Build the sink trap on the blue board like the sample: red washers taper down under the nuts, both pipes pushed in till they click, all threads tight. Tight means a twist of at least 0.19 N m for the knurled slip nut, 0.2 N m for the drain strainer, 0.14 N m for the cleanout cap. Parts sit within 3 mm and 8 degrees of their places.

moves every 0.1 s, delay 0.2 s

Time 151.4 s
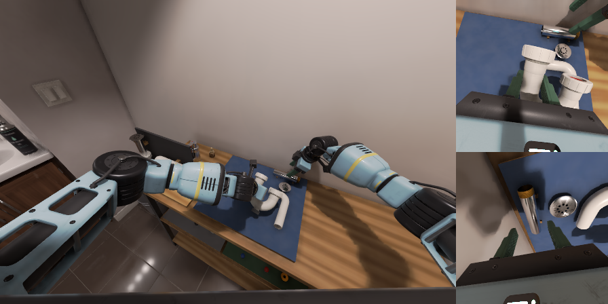C540 R577639377477593530454517413061e610580286 L530636353537573557583502444035e440568306

hold
R499508502500500500485
R498517505500501500500
R498521505
R499518504
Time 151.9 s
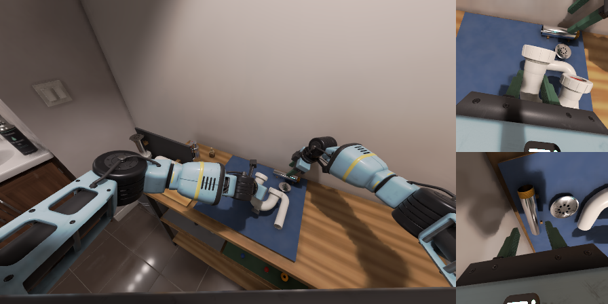C540 R577642378477593530454517413047e609580287 L530636353537573557583501444035e440568306

R499516503
R498514502
R498511502
R499509501
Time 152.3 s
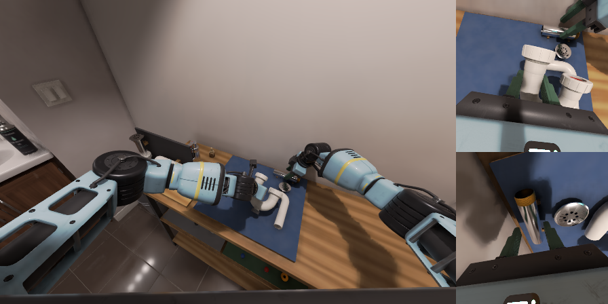C540 R576649380478593530454517413046e604584289 L530636353537573557583501444035e440568306

R499505501
hold
hold
hold
